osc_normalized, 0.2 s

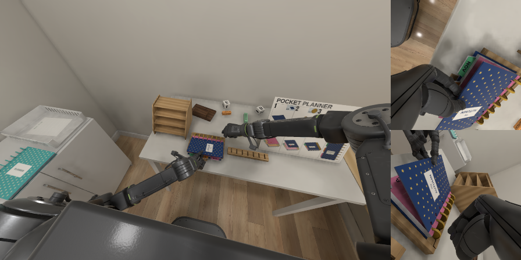R 566 -65 898, 33 15 -93, 1 99 16, 0, tips 18 37 67, 15 40 104, 5 36 63, -8 34 55, -19 32 50. L 453 51 873, 92 -34 -17, 18 -1 98, 0, tips 13 -34 105, 20 -44 105, 5 -43 105, -9 -36 47, -18 -35 43. Base. Camera 128 15 1466, 61 13 -78, 20 -98 0

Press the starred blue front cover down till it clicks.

[-0.009, 0.232, -0.023, 0.000, 0.000, 0.000, 1.00, 0.000, 0.000, 0.000, 0.000, 0.000, 0.000, 0.000, 0.000, 0.000, 0.000, 0.000, 0.000, 0.000, 0.000, 0.000, 0.034, 0.002, -0.010, 0.006, -0.003, 0.000, 1.00, 0.000, 0.000, 0.000, 0.000, 0.000, 0.000, 0.001, -0.002, 0.006, -0.002, -0.008, -0.001, 0.000, 0.000, 0.000, 0.000, 0.000, 0.000]
